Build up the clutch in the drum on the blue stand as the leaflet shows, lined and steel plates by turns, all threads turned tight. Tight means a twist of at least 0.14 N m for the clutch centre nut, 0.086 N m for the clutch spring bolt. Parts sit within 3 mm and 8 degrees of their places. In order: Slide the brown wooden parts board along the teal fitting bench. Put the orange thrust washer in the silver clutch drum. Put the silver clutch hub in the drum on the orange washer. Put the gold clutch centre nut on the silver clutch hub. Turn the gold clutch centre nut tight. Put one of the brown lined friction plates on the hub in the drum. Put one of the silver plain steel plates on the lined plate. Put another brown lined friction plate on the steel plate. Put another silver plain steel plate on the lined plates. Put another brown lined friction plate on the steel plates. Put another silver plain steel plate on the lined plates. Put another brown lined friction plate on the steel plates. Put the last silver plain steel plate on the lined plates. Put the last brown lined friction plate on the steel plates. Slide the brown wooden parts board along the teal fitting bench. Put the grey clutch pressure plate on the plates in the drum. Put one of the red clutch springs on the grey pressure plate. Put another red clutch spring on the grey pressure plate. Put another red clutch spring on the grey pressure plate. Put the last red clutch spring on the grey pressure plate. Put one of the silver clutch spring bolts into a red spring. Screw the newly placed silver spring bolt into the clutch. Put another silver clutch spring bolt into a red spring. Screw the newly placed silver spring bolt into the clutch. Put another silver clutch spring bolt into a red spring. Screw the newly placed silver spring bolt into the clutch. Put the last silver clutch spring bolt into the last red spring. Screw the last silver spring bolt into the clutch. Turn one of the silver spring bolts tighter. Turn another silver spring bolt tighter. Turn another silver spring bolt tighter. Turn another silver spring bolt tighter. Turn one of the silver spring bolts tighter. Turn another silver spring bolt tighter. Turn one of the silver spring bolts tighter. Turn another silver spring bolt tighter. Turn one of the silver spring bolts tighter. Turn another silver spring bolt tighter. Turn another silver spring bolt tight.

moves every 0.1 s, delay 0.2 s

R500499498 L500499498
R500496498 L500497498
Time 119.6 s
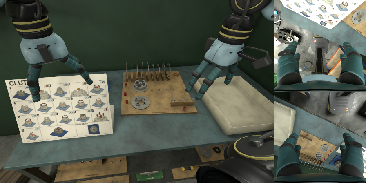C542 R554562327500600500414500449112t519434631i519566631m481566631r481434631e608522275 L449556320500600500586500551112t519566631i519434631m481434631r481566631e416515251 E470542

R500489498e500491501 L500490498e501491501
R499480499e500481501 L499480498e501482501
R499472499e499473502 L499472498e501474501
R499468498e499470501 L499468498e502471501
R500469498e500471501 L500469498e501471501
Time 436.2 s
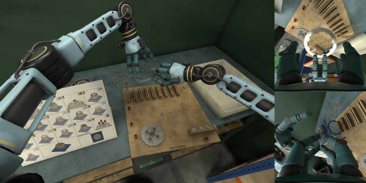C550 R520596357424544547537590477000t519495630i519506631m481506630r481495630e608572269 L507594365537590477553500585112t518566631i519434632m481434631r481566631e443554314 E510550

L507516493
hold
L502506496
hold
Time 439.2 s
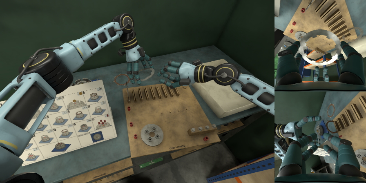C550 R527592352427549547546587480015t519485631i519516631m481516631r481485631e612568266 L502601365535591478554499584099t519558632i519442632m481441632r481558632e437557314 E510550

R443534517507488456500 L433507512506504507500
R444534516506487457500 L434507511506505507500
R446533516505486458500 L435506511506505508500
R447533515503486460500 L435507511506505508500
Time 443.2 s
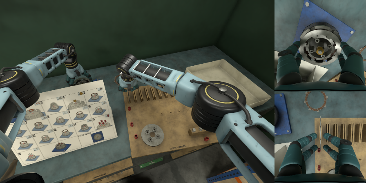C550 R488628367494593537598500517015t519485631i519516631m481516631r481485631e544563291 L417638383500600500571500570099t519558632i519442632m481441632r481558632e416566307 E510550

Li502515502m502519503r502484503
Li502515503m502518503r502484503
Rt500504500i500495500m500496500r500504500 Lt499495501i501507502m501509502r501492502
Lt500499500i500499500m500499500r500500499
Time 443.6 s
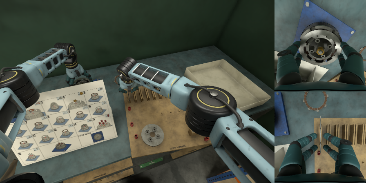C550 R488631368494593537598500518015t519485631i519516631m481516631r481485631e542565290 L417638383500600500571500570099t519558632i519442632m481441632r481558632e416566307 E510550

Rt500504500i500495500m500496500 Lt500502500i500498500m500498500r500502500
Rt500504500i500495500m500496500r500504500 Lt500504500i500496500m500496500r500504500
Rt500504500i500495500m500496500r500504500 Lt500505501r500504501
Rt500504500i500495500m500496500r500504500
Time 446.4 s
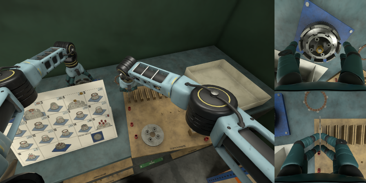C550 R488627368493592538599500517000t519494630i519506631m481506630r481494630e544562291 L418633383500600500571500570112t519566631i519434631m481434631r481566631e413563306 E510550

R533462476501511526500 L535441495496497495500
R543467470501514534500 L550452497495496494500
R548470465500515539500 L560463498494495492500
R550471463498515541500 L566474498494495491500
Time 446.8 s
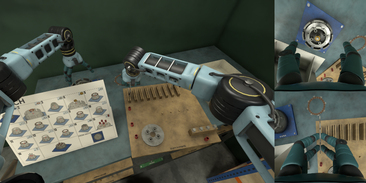C550 R494614364480589541598517510000t519494630i519506631m481506630r481494630e569558293 L425615382503600498570499572112t519566631i519434631m481434631r481566631e413557307 E510550

R551472461496515543500 L568482496493494491500
R551472461494514545500 L569488492493494490500
R549473462492513547500e573521434 L569490487493494490500
R535481471491511545500 L567491481493494490500
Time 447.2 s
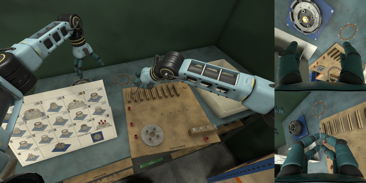C550 R507605353452575545582557494000t519494630i519506631m481506630r481494630e599564280 L444607382512599492565498576112t519566631i519434631m481434631r481566631e422555311 E510550

R517492484491509541500 L565491475493494491500
R493506502493506529500 L562492469493494491500
R475516515496504518500 L560493465492494491500
R467519519 L558493462492494490500
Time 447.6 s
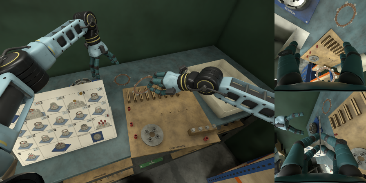C550 R516599346428551547547586480000t519494630i519506631m481506630r481494630e610570267 L465605377522596486560498580112t519566631i519434631m481434631r481566631e425556313 E510550

R469517517 L556492462492495491500
R479511510 L550492466493495492500
L541493473494497493500
R496503501 L527496482
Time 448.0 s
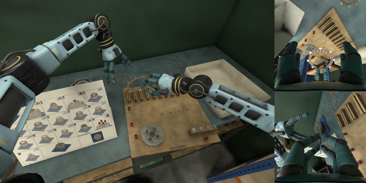C550 R508605351423544547537590477000t519494630i519506631m481506630r481494630e604575272 L483602366532593481555499584112t519566631i519434631m481434631r481566631e425559311 E510550

L514498490497499497500
L505499496
hold
hold
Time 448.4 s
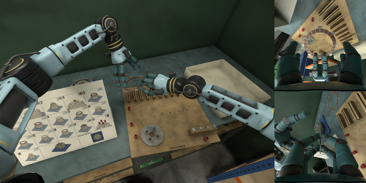C550 R506606352423544547537590477000t519494630i519506631m481506630r481494630e603576273 L492601361537590477553500585112t519566631i519434631m481434631r481566631e426560312 E510550

hold
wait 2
L499500499
R499499499 L499500500
hold
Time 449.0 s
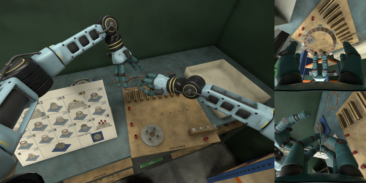C550 R506606352424544547537590477000t519494630i519506631m481506630r481494630e603576273 L492601361537590477553500585112t519566631i519434631m481434631r481566631e426560312 E510550

hold
hold
hold
L503506496
L506513494500500501500
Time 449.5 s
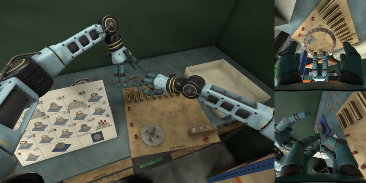C550 R506606352424544547537590477000t519494630i519506631m481506630r481494630e603576273 L492601361537590477553500585112t519566631i519434631m481434631r481566631e426560312 E510550

L508518493
L508519493
L507517494
Rt500521488i500466475m500468477r500531477 L506515494501501500500
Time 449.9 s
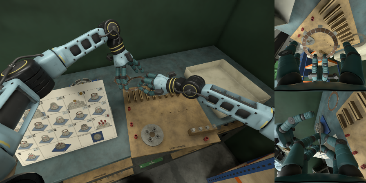C550 R506606352424544547537590477000t519494630i519506631m481506630r481494630e603576273 L494606360536590477553501585112t519566631i519434631m481434631r481566631e427562312 E510550

L504510495
hold
L501502498
hold
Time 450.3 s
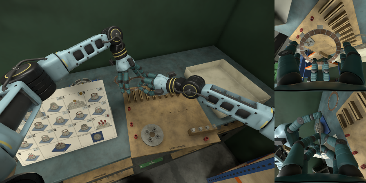C550 R506606352424544547537590477000t519494630i519506631m481506630r481494630e603576273 L495610359536590477553500585112t519566631i519434631m481434631r481566631e427564312 E510550

Lt500494500i500506500m500506500r500494500
Lt500488500i500512500m500512500r500488500
hold
Lt500490499i500511499m500510499r500490499
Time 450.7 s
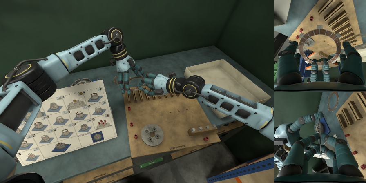C550 R506606352424544547537590477000t519494630i519506631m481506630r481494630e603576273 L495610359536590477553500585106t519561632i519439632m481439632r481561632e427564312 E510550

Lt500499501i500504502m500503501r500498501
Lt500494503i500511504m500510504r500491504
Lt500489504i500519505m500518505r500484505
Lr500483504
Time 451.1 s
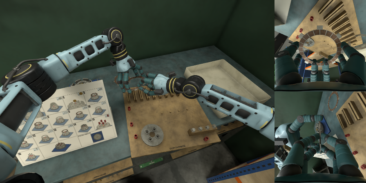C550 R506606352424544547537590477000t519494630i519506631m481506630r481494630e603576273 L495610359536590477553500585102t519559631i519441631m481441631r481559631e427564312 E510550

Lt500489502
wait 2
Rt500511495i500481490m500482491r500517491
R499498498t500499500i500499500m500499500r500499500
Rt500498500i500502500m500502500r500498500
R501497498t500496500i500504500m500504500r500496500
R508494493t500494500i500508500m500507500r500494500
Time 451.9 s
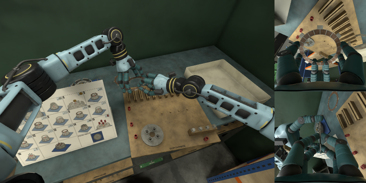C550 R506606352424544547537590477000t519492631i519507631m481507631r481492630e603576273 L495610359536590477553500584100t519558632i519442632m481442632r481558632e427564312 E510550

R518490488t500493500i500508499m500507500r500493500 L498500499
R530485482501500498500t500495500r500495500 L489502504501499502500
R538484482502499495500i500502499 L478505510502499504500
R545493496506498484500t500500501m500501500r500499501 L463508519503498506500
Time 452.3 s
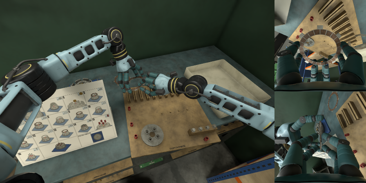C550 R509604350424544548537590477013t519486630i519515631m481514631r481486630e607574269 L495610359536590477553500585100t519558632i519442632m481442632r481558632e427564311 E510550

R548507516511496472500t500500501 L453511527504498508500
R549521534515494461500 L445513533505498509500
R550530546516492453500e487481523 L441515536505498509500
R550534551516490449500i500500501e479481530 L439515535505498509500
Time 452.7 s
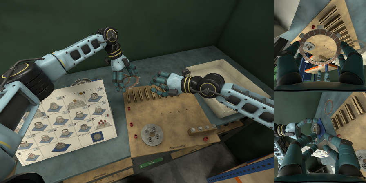C550 R522603351431553550553583484015t519485631i519516631m481516631r481485631e611570267 L484613365531593480552501585100t519558632i519442632m481442632r481558632e425563312 E510550

R551535553515489447500 L437515531506498510500
R549534551513488448500 L436514526506498510500
R546531548510488451500 L434514520507498510500
R538525539507490459500 L432514514506498510500
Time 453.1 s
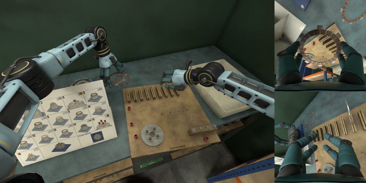C550 R538614366459573554588547504015t519485631i519516631m481516631r481485631e604565275 L466618376523596485550501587100t519558632i519442632m481442632r481558632e426561312 E510550

R529519530505493468500 L431515508506498510500
R519511518503496479500 L430515503506498510500
L430515500506498510500
L430515499506498510500
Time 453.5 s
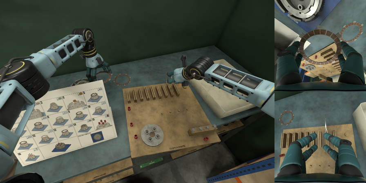C550 R551623379487581557598505517015t519485631i519516631m481516631r481485631e596563282 L442624381512599492548501588100t519558632i519442632m481442632r481558632e420562310 E510550

R502500500501500498500 L434516500506498509500
L449521500505498508500
R500499499 L467523500
L483518500
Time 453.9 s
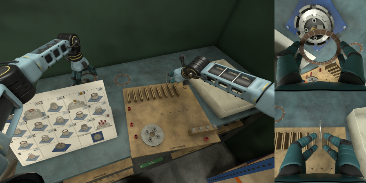C550 R552624380490581558599500517015t519485631i519516631m481516631r481485631e595563283 L423628382504600498546500589100t519558632i519442632m481442632r481558632e413563307 E510550

hold
hold
L500501498
hold
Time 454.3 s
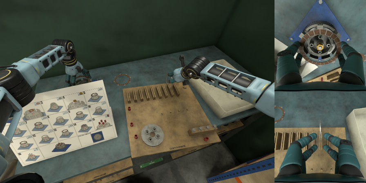C550 R552624380490581558599500517015t519485631i519516631m481516631r481485631e595563283 L417634382500600500545500589100t519558632i519442632m481442632r481558632e414565306 E510550

hold
R500508504 L501506498500501500500
R500515510 L501512498500502499500
R499520513 L501512498
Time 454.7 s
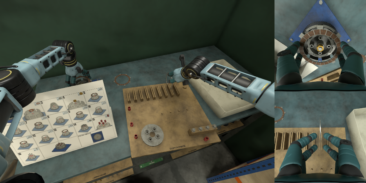C550 R552624380490581558599500517015t519485631i519516631m481516631r481485631e595563283 L417634382500600500545500589100t519558632i519442632m481442632r481558632e414565307 E510550

R499520513
R498519512
R499517511
R499512507
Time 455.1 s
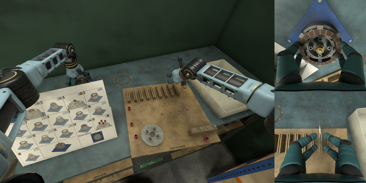C550 R552629384490581557599500517015t519485631i519516631m481516631r481485631e589567285 L417638382501600500547500588100t519558632i519442632m481442632r481558632e416566307 E510550

hold
hold
Rt500506500i500494500m500496501r500506500 Lt499492501i501513502m501513502r501488502
Lt500497501i500504501m500504501r500496501
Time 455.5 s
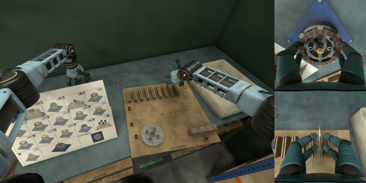C550 R551633387490581558599500517015t519485631i519516631m481516631r481485631e585568287 L417638382501600500547500588100t519558632i519442632m481442632r481558632e416567307 E510550

Rt500506500i500494500m500495500 Lt500501500i500499500m500499500r500501500
Rt500506500i500494500m500494500r500506500 Lt500503500i500497500m500497500r500503500
Rt500506500i500494500m500494500r500506500 Lt500504500i500496500m500496500r500503500
Ri500494500m500494500
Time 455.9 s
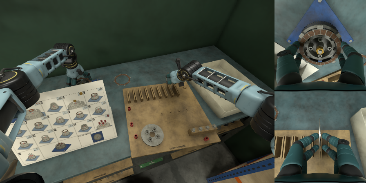C550 R551633387490581558599500517004t519491631i519510632m481512631r481490631e585568287 L417638382501600500547500588103t519559632i519440632m481440632r481560632e416567307 E510550

Rt500502499i500497499m500498499r500502499
Rt500510494i500484491m500485492r500514492 Lt500502500i500499500r500502500
Rt500519488i500472481m500473482r500527482 Lt500502500i500498500m500498500r500502500
Rt500524484i500465473m500467475r500533475 Lt500502500r500503500
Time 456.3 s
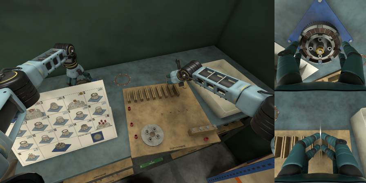C550 R551633387490581558599500517000t519493632i519508632m481508632r481493632e585568287 L417638383501600500547500588110t519563632i519437632m481437632r481562632e416567307 E510550

Rt500523486i500466475m500468477 Lt500502500r500502500
Rt500522486r500532477 Lm500499499r500502499
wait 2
Li500499500
hold
L502498497
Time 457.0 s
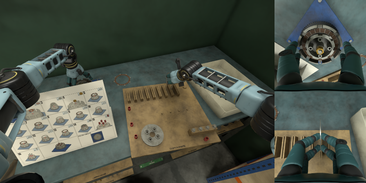C550 R551634387490581558599500517000t519495630i519506631m481506630r481495630e585568287 L417638382501600500547500588112t519566631i519434631m481434631r481566631e416567307 E510550

hold
hold
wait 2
R501488498 L501488497
R500476498500500501500 L501475497
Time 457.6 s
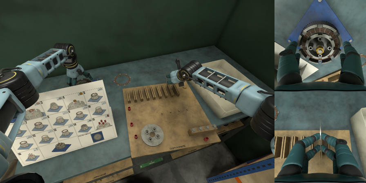C550 R551633387490581558599500517000t519495630i519506631m481506630r481495630e585568287 L417638382501600500547500588112t519566631i519433631m481434631r481566631e415566307 E510550

R499462495500501503500 L502458497
R495454488499502508500 L504445497
R487454473498505519500 L512438496499500499500
R479456457496508531500 L520437495498500497500
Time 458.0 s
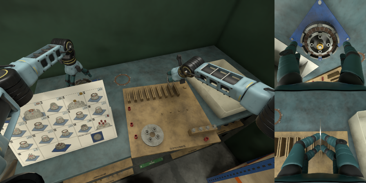C550 R551625386489581558599502516000t519495630i519506631m481506630r481495630e589564286 L418628382501600500547500588112t519566631i519434631m481434631r481566631e411562305 E510550

R473461443493510540500 L533443496496501495500
R469462436491511546500 L545452497496501494500
R466464432488511549500 L555465498495502493500
R465464432486510550500e537510458 L562477499495502492500
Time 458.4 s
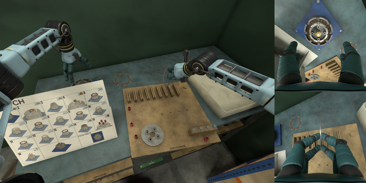C550 R543612372466575556593537506000t519495630i519506631m481506630r481495630e603564277 L426610382505600497547500588112t519566631i519434631m481434631r481566631e411556307 E510550

R461466433484509550500e530511461 L565486497494502491500
R458470438483507548500e522512467 L565491496494502491500
R452482455484505540500 L565494491495501490500
R448495475487503531500 L563496486495501490500
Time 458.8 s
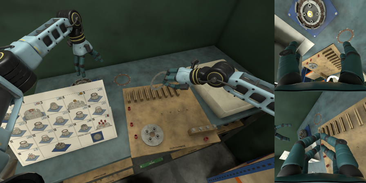C550 R530601352437558552562578489000t519495630i519506631m481506630r481495630e614566264 L445604382513599491549501587112t519566631i519434631m481434631r481566631e421554311 E510550

R446509496491501520500 L561497479495501490500e511503504
R449517511 L559497474495502490500
R457519516 L558497469495502490500
R466517515 L557497465494502490500
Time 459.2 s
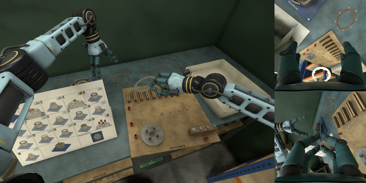C550 R514601348424545547539589477000t519495630i519506631m481506630r481495630e610572267 L464603377523596486550501586112t519566631i519434631m481434631r481566631e425555312 E510550

R479511510 L556496462494502490500
Rt500521487i500466474r500531477 L553496463495501491500
L546496469495501492500
R499500499 L537497476496501493500
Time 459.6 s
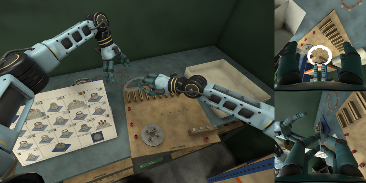C550 R506606352423544547538590477000t519495630i519506631m481506630r481495630e603575273 L482602367532593481552500585112t519566631i519434631m481434631r481566631e425557312 E510550

L525498485
hold
hold
hold
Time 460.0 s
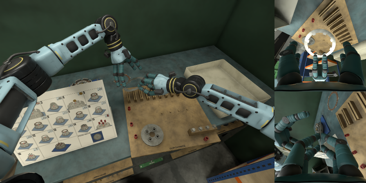C550 R506606352423544547537590477000t519495630i519506631m481506630r481495630e603575273 L492601361537590477553500585112t519566631i519434631m481434631r481566631e426559312 E510550

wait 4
L499500499
hold
L499500499
hold
hold
L502506497
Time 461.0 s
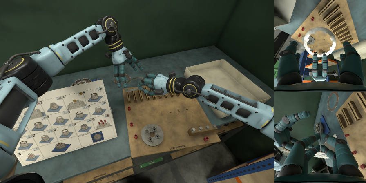C550 R506606352424544547538590477000t519495630i519506631m481506630r481495630e603575273 L492602361537590477553500585112t519566631i519434631m481434631r481566631e426559312 E510550

L505513494
L507518493500500499500
L508520493
L508519493
L507516494
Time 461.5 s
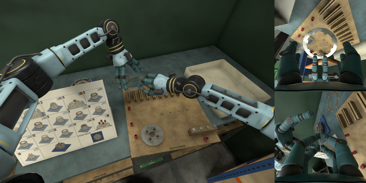C550 R506606352424544547538590477000t519495630i519506631m481506630r481495630e603575273 L493605360537590477553500585112t519566631i519434631m481434631r481566631e426562312 E510550

L505510495500500500500
hold
L501502498
hold
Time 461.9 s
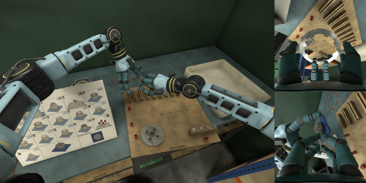C550 R506606352424544547538590477000t519495630i519506631m481506630r481495630e603575273 L495610358538590477553500585112t519566631i519434631m481434631r481566631e426564311 E510550

Lt500494500i500506500m500506500r500494500
Lt500488500i500512500m500512500r500488500
Lm500512500r500488500
Lt500490499i500510499m500510500r500489500
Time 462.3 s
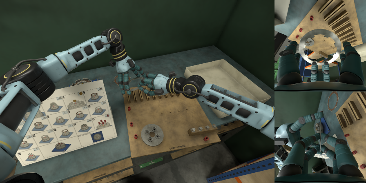C550 R506606352424544547538590477000t519495630i519506631m481506630r481495630e603575273 L495611358538590477553500585111t519563632i519436632m481437631r481564631e426564311 E510550

Lt500499501i500503502m500504502r500496502
Lt500495502i500510503m500512503r500490503
Ri500465473m500469478 Lt500490503i500518505m500519504r500482504
Lm500519503
